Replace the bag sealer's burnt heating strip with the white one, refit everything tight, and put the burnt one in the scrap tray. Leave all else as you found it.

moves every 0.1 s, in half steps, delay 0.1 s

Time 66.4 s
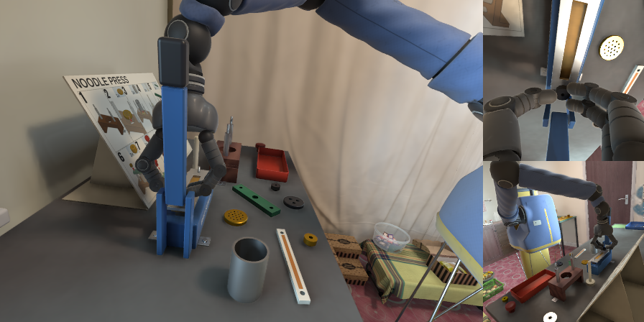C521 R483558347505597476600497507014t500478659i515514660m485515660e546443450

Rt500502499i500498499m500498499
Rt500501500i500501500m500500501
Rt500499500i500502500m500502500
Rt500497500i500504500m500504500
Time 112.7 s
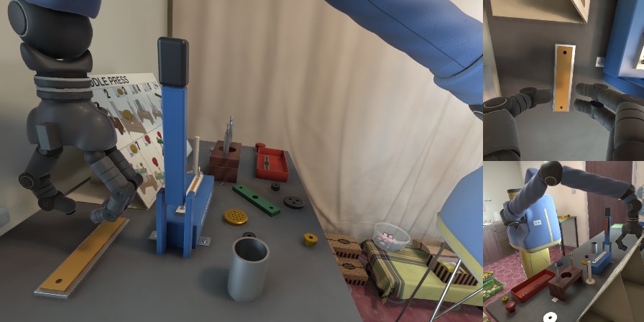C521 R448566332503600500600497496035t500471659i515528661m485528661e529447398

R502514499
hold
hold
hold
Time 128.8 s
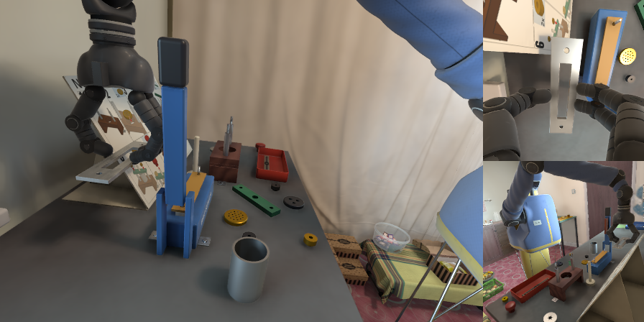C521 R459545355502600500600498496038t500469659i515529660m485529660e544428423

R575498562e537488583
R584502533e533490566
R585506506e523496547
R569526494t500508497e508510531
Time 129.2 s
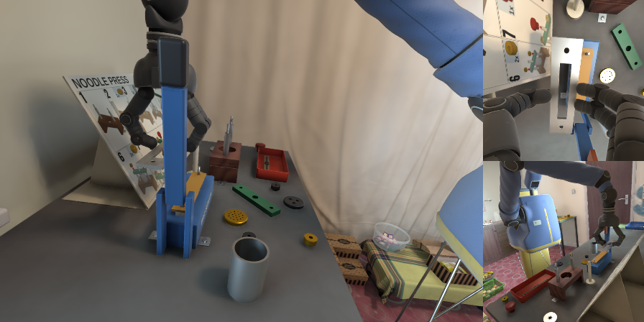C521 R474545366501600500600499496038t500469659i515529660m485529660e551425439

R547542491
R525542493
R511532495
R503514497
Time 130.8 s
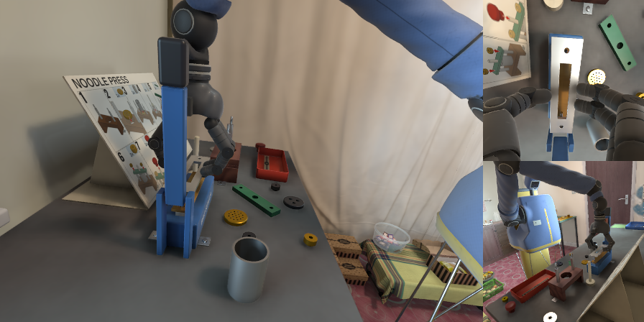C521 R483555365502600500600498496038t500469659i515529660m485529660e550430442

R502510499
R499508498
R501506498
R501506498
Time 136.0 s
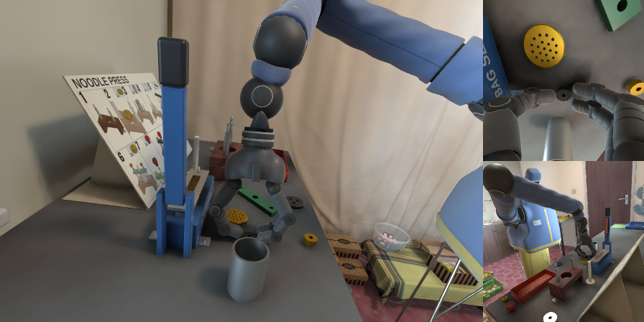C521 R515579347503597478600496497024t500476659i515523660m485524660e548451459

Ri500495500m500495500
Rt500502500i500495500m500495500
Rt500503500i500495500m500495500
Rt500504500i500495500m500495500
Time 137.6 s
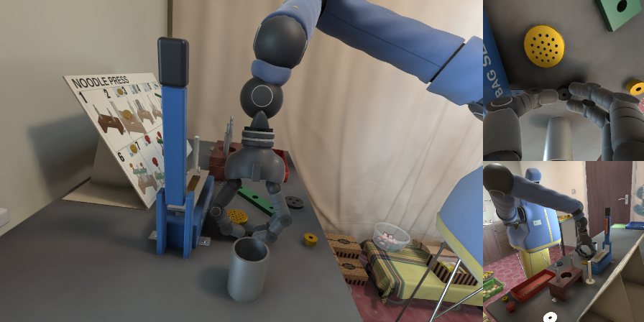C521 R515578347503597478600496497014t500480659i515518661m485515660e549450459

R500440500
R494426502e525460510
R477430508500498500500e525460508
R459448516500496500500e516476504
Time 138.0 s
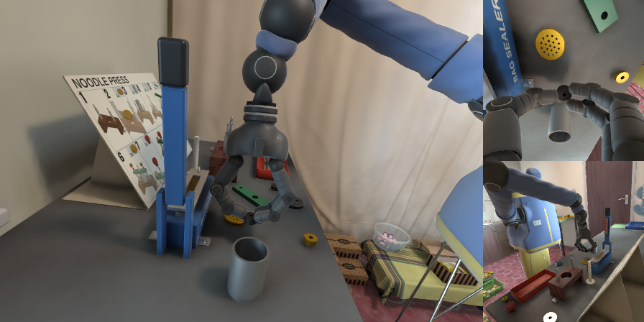C521 R514566348503597478600497497014t500480658i515518661m485515660e552444460

R437468519500492500500e505486496
R420478518500492500500
R412476504500492500500t500503499i500494497m500498499
R414468489500490500500
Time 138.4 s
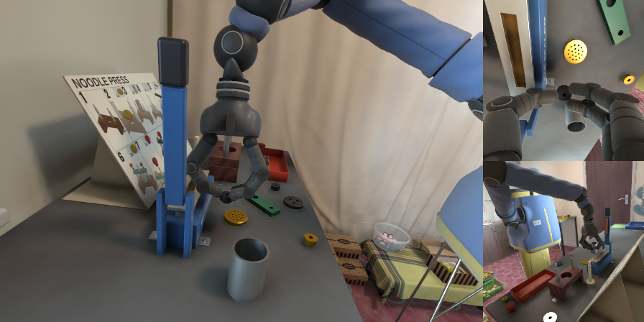C521 R500559352504597477600496502014t500480658i515518661m485515660e554440459

R427464477501490502500t500504499m500497499
R443468474501494502500t500503499m500498499e483482453
R461476480501496502500e488486464
R475482486e489496476
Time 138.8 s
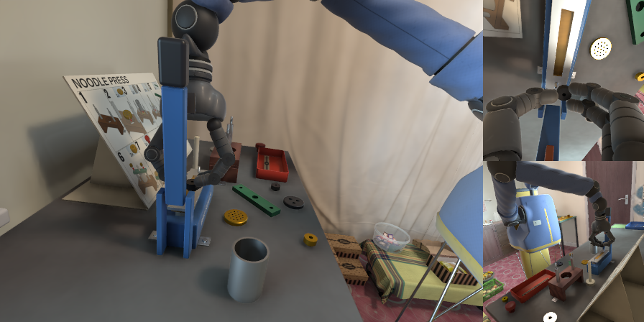C521 R485553348506597477600496508014t500480659i515517661m485515661e549437449

R488490493i500494496
hold
hold
hold
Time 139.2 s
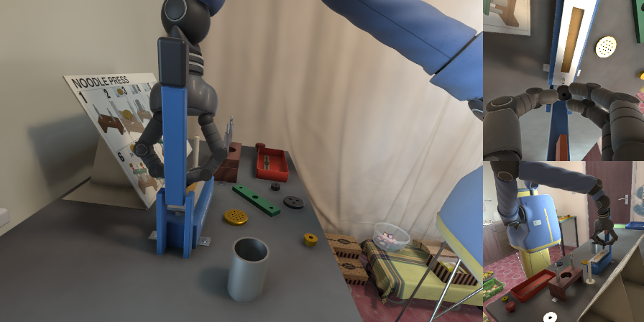C521 R482551347505597478600496509014t500480659i515517660m485515661e548436446

R501510498
R502520499
R502520499
R502514499
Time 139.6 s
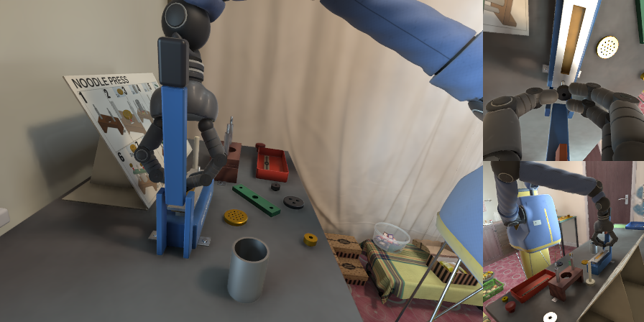C521 R483554347505597478600496509014t500480659i515517660m485515661e548437447

R501508498500506500500
R503506497500512500500
R502502499500516500500
R500502500501518502500
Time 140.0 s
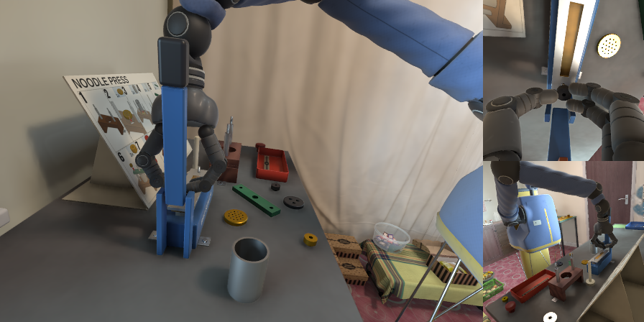C521 R483556347504597477600496502014t500479659i515517660m485515660e547440448

R499502498500518500500
R501502496500516500500
R501502498502516499500i500494497m500499500
R504502499502516499500
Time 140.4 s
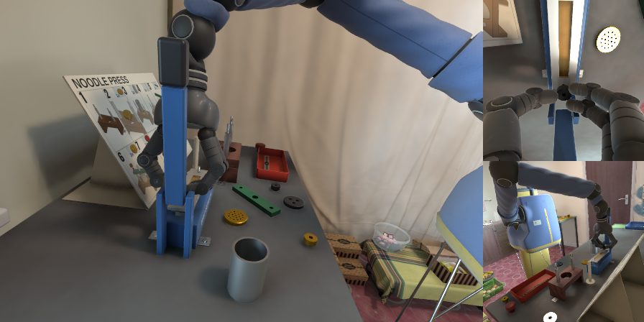C521 R482557347501597477599497490014t500479659i515517660m485515660e547442450

hold
hold
hold
R501500498
R501504498
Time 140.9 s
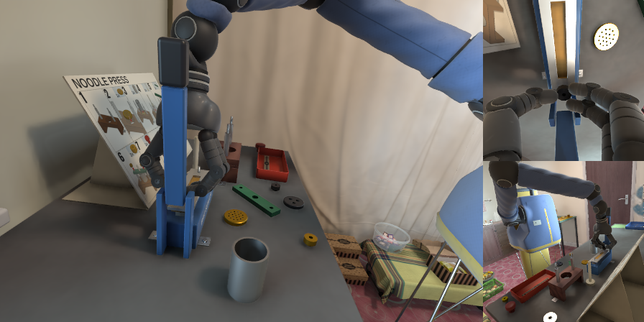C521 R483558347500597477599496485014t500479659i515517660m485515661e547442450

R501506498
R501506498t500502499i500496498
Rt500501500i500499500m500499500
Rt500499500i500501501m500501500
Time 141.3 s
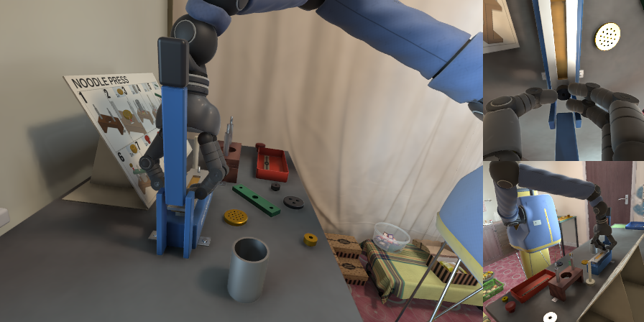C521 R482559347500597477599496485015t500479659i515516660m485515661e546443450

Rt500498500i500503501m500503500
Rt500496500i500505500m500504500
Rt500495500i500506500m500505500
Rt500491500i500509500m500511500
Rt500495499m500509499
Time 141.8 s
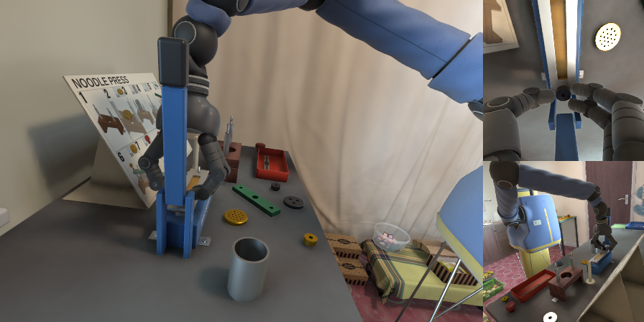C521 R483559347500597477599496485027t500473659i515523660m485521661e546443450

hold
Rt500501500
hold
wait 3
R504498491492492500500t500493500i500506500m500506500
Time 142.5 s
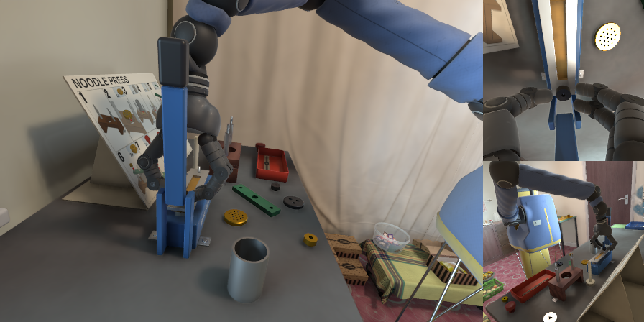C521 R483559347500597477599496485034t500471659i515528660m485528660e546443450

R506498484483482498500e506520528
R508500483478478496500
R508500483478478496500t500498500
R516500483478480496500
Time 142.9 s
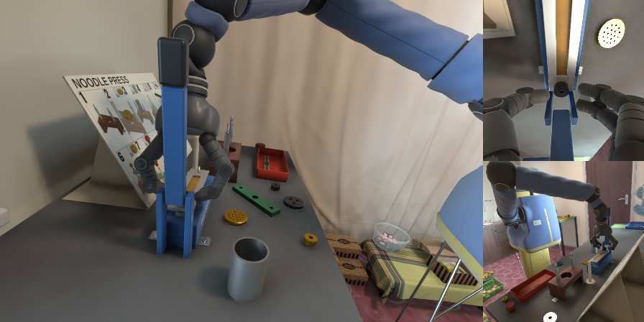C521 R484559344504595468600494496045t500465659i515533660m485533660e547446454

R522498483481480497500
R523500494491488498500
R516498506504496501500
R506498515513500501500
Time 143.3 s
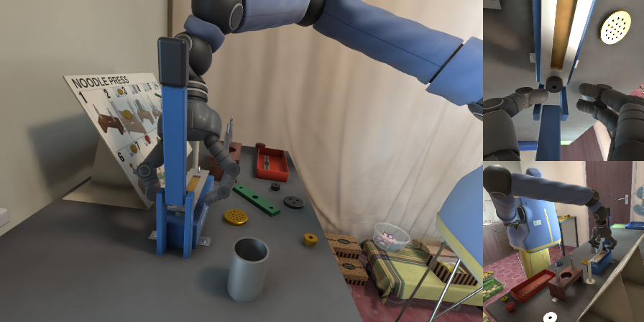C521 R488560342511590459599492510047t500464659i515534660m485533660e548451459

R497498519515500500500
R496498524515500500500t500503499
R499498527516502500500t500504498
R505498526517502502500t500505498
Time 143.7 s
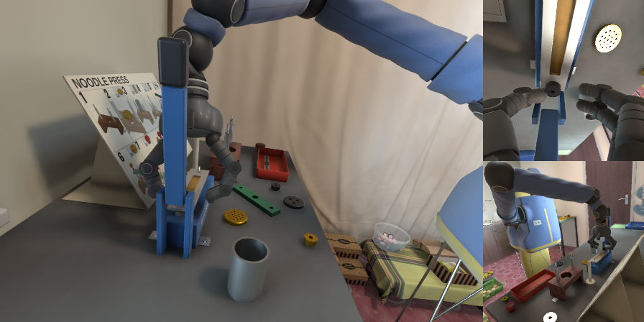C521 R487560346511594468599492510050t500461660i515534660m485533660e548445454

R510498522517500502500t500507498
R518498520516500500500
R525498516513500501500t500508497
R533500507509500502500t500510497
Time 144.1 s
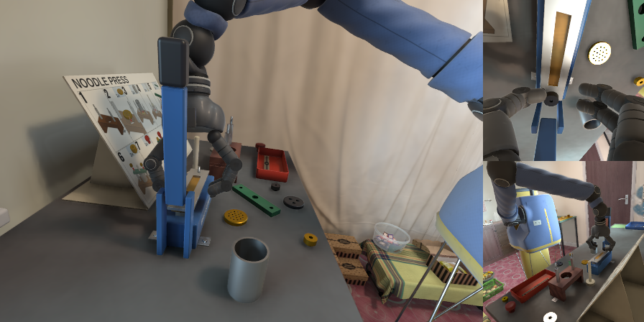C521 R488559352510597478599491508051t500460660i515534660m485533660e549440451

R533498499t500509497
R521498500504500499500e503490495
R506500507506500498500e498488486
R481498505t500498501
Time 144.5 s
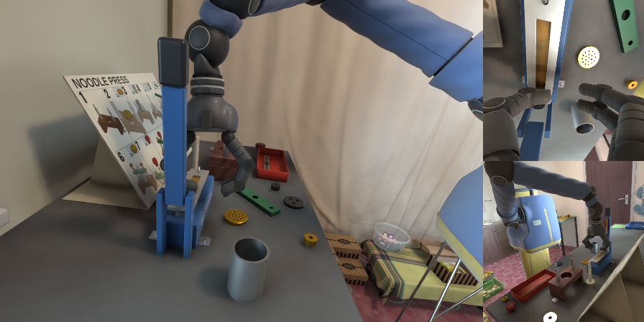C521 R494560353510598481599492508041t500470657i515534660m485533660e550437451

R458498497500500500500t500496502
R452500476487500499500t500495502
R461500455473500499500
R489498445465500499500
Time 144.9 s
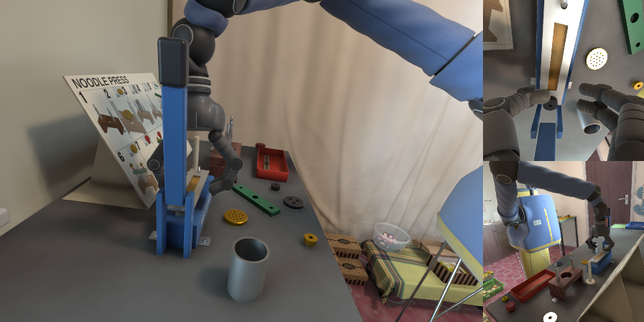C521 R485560350511597477599491508045t500466659i515534660m485533660e547443451

R517498448465500499500
R527498472
R522496496498500501500
R509494510508500500500
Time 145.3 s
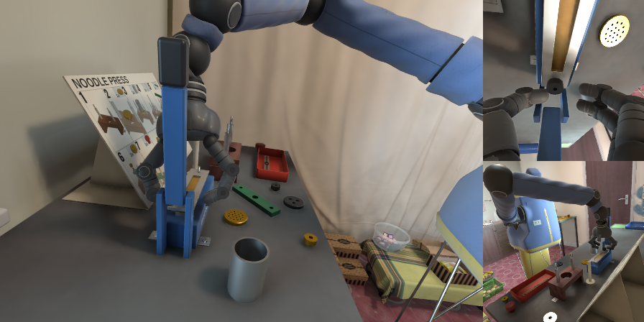C521 R488560343511591460599492510046t500465659i515534660m485533660e548451459

R498498515513500501500
R496498522515500500500
R501498527515502502500t500503498
R507498527517502502500t500505498e502468477
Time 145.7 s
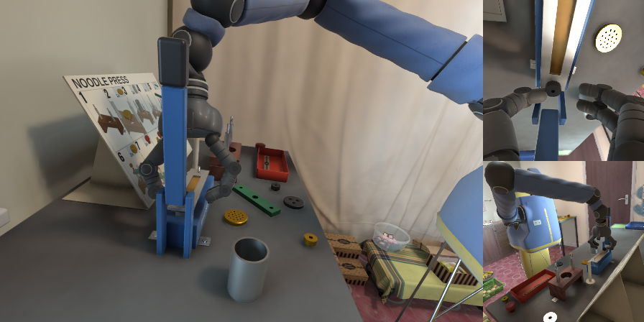C521 R487560346511594468599492510050t500461660i515534660m485533660e547446454

R511498524517500502500
R510498512t500507498
Rt500509497
R506500500502500499500t500510497
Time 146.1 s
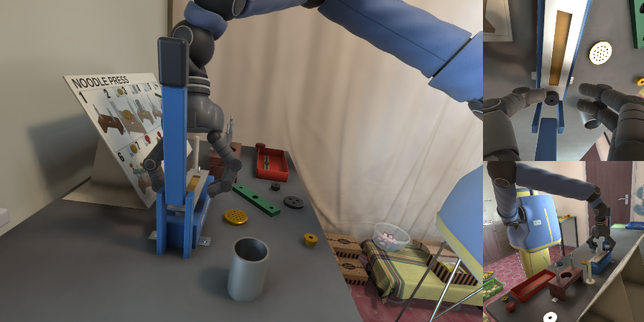C521 R487560351510597476599492509051t500460660i515534660m485533660e548441452

hold
R507498496t500510496
R512498497502500499500t500510496
R519498503506498500500
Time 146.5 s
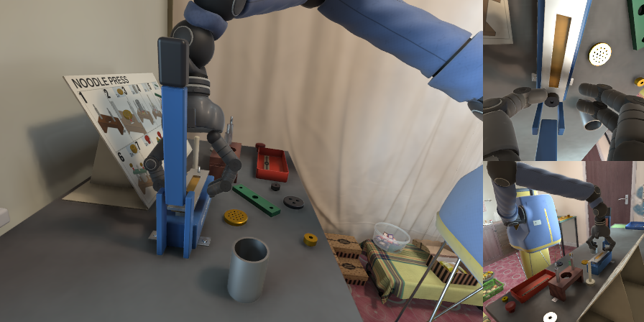C521 R487560351510597477599492508049t500462660i515534660m485533660e548441451

R529498507508498500500t500511496
R535496499t500511496
R529496498504498501500
R518500503504498501500t500502500
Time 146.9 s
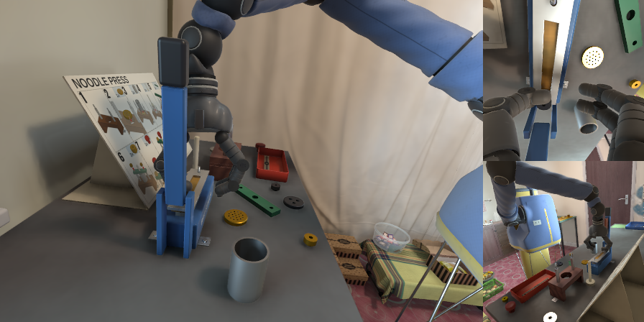C521 R492560352510598480599491508039t500472656i515534660m485533660e549439451

R498500509506500500500t500496502
R472498506504500499500t500493503
R456498491496500499500t500493503
R454500469481500499500
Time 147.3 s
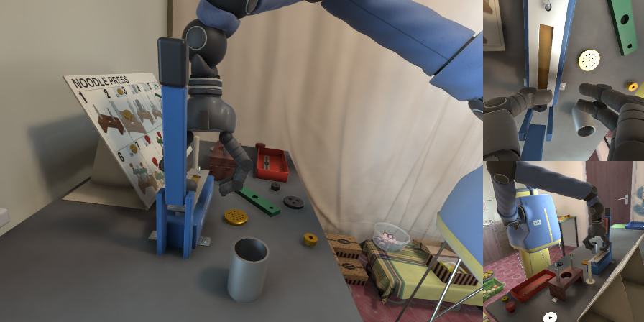C521 R490560354510598483599491508043t500468658i515534660m485533660e548439449

R470500452468500498500e491558536
R499498444462500498500t500499500
R520496453469500500500
R525496479486500502500
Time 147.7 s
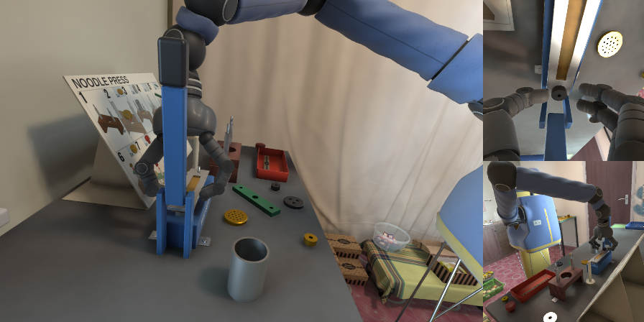C521 R486560344512592462599491510046t500465659i515534660m485533660e547451458

R517498502502500499500
R505498511510500499500
R497498518515500500500
R499498525515500502500t500502499
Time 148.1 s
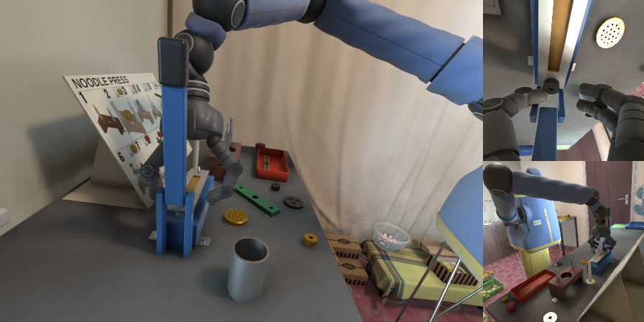C521 R488560344511593464599492510048t500463659i515534660m485533660e547448456

R503498526515502502500t500503499
R507498527517502502500t500505498
R513500523516500500500t500507498
R520498519515500500500
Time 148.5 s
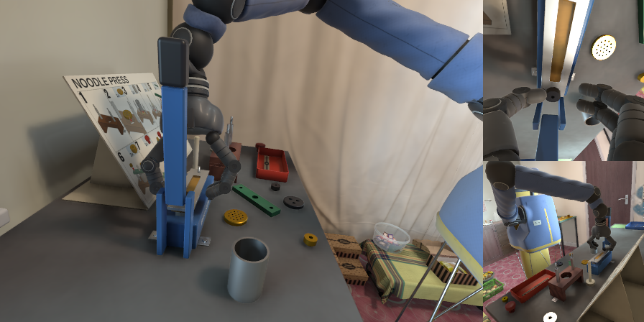C521 R487560350510596474599492509051t500460660i515534660m485533660e548442452

R528500513513500501500t500509497
R535500505t500510497
R531500498504498499500t500509497e504492499
R521498502506498498500t500506498
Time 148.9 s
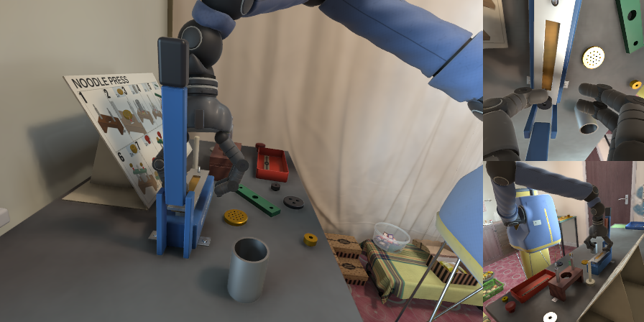C521 R492560353510598480599492508045t500467658i515534660m485533660e549439452

R502500506506500500500
R472500506t500497502
R455500494496500499500t500495502
R452498470481500497500
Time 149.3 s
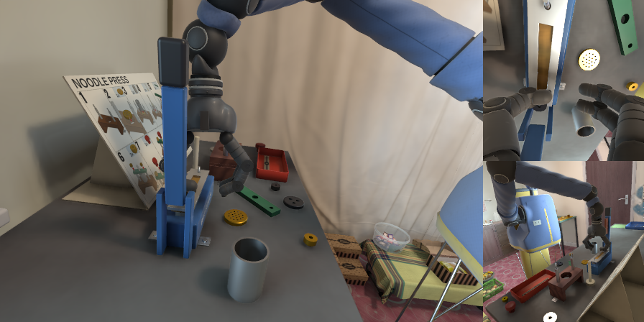C521 R491560354509598483599492508041t500470657i515534660m485533660e549438450

R470498450468500498500
R499498444465500499500
R522498452469500500500
R525496479485500500500
